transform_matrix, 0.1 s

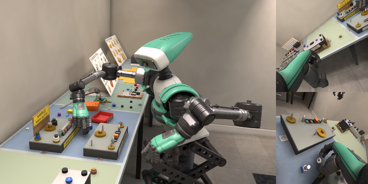R 521 31 27, 0 0 -100, -19 98 0, 32, tips 15 23 124, 24 71 126, 6 70 125, -10 41 66, -21 39 60. L 284 580 167, 1 0 -100, -99 16 -1, 23, tips 16 -20 107, 17 -73 108, 6 -43 74, -10 -40 66, -22 -39 60. Base. Camera 509 1290 663, -19 -93 -33, -98 18 5
right matrix: -0.983 -0.185 -0.004 0.521 -0.185 0.983 0.000 0.031 0.004 0.001 -1.000 0.027; gripper: 0.032; thumb: 0.015 0.023 0.124; index: 0.024 0.071 0.126; middle: 0.006 0.070 0.125; ring: -0.010 0.041 0.066; little: -0.021 0.039 0.060
left matrix: -0.161 -0.987 0.011 0.284 -0.987 0.161 0.003 0.580 -0.004 -0.011 -1.000 0.167; gripper: 0.023; thumb: 0.016 -0.020 0.107; index: 0.017 -0.073 0.108; middle: 0.006 -0.043 0.074; ring: -0.010 -0.040 0.066; little: -0.022 -0.039 0.060
base: 0.000 0.000 0.000

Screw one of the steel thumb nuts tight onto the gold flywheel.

right matrix: -0.983 -0.184 -0.003 0.521 -0.184 0.983 0.001 0.031 0.003 0.002 -1.000 0.013; thumb: 0.015 0.024 0.125
left matrix: -0.160 -0.987 0.012 0.283 -0.987 0.160 0.002 0.580 -0.004 -0.011 -1.000 0.167; index: 0.016 -0.074 0.108; middle: 0.006 -0.044 0.074; little: -0.021 -0.039 0.060
